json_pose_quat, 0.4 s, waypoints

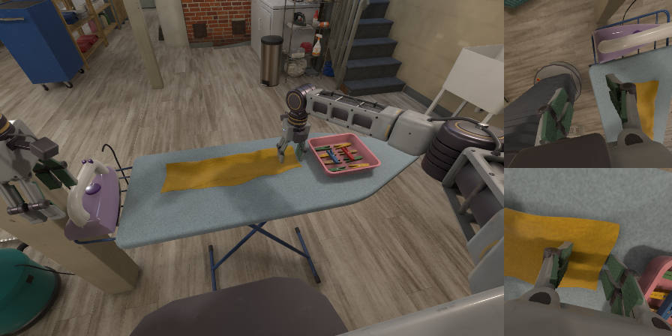R 675 -294 897, -1 4 -100, -5 -100 -4, 61. L 437 301 1111, 1 0 -100, 100 4 1, 70. Camera 105 -17 1447, 69 -15 -71, -22 -98 0
{"right": {"position": [0.675, -0.294, 0.897], "rotation": [0.018, -1.000, 0.024, 0.005], "gripper": 0.061}, "left": {"position": [0.437, 0.301, 1.111], "rotation": [0.004, 0.692, 0.722, 0.003], "gripper": 0.070}}

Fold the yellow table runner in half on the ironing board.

{"right": {"position": [0.675, -0.283, 0.896], "rotation": [0.024, -0.999, 0.025, 0.004], "gripper": 0.041}, "left": {"position": [0.438, 0.300, 1.111]}}
